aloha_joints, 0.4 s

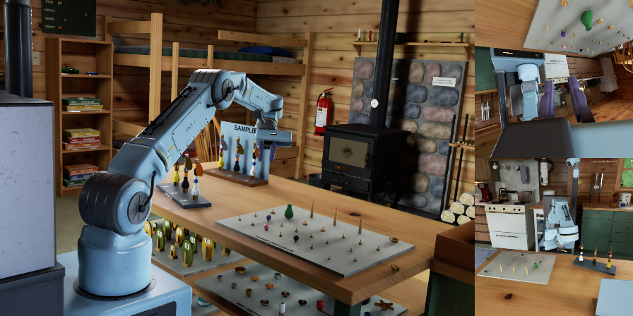R joints -19 52 -3 55 -82 154 -91, 587 107 166, -55 -47 -69, 64 -77 0, 21. Torso joints 466. Base. Camera -426 -871 432, 67 72 -19, 74 -67 6
[-0.325, 0.904, -0.053, 0.967, -1.433, 2.692, -1.586, 0.29, 0.466, 0.000, 0.000, 0.000]

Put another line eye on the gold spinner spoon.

[-0.088, 0.876, 0.018, 0.999, -0.978, 2.410, -0.987, 0.29, 0.466, 0.000, 0.000, 0.000]
